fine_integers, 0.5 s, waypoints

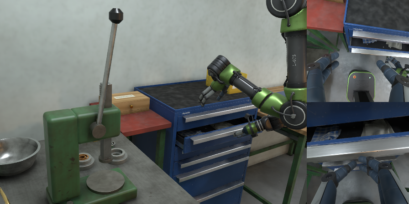R 450 -80 818, 76 0 -65, 0 -100 0, 4, tips 0 -11 145, 12 10 146, -12 10 146. L 411 194 1072, 50 -6 -87, 0 -100 7, 89, tips 0 54 145, 12 -52 147, -12 -53 147. Base. Camera -533 1110 1489, 80 -50 -33, -52 -85 6
45006,-7983,81820,28487,-54,13212,398,0,-1137,14546,1152,964,14641,-1151,976,14644,41067,19392,107220,29697,295,7896,8930,0,5379,14528,1152,-5239,14683,-1152,-5284,14655,0,0,0

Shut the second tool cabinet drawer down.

50648,-7856,81772,27806,-90,14661,496,0,-1144,14577,1152,1081,14688,-1152,1005,14671,41085,19398,107210,29700,293,7897,8971,0,5407,14525,1151,-5344,14666,-1152,-5321,14652,-12,-9,-2
